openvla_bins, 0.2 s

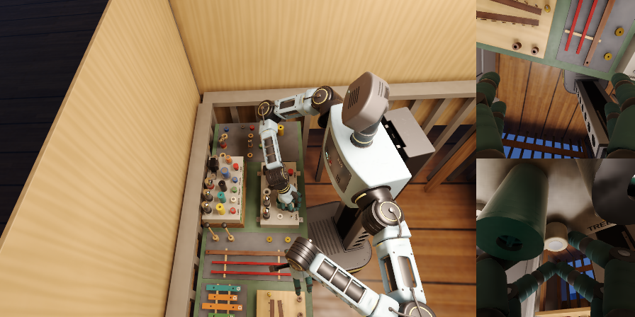R 250 211 1341, 45 64 63, 54 -75 38, 21, tips 18 -18 130, 19 19 131, -19 7 127, -19 -7 127. L 195 367 995, 12 51 85, -19 -83 53, 112, tips 19 66 131, 19 -66 131, -19 -66 131, -19 66 131. Base. Camera 2176, -12 -51 -85

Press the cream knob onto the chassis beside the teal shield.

128 127 127 128 128 128 74 128 123 128 128 133 128 128 137 130 128 119 130 128 128 128 128 128 128 255 128 128 128 128 128 128 128 128 128 128 128 128 128 128 128
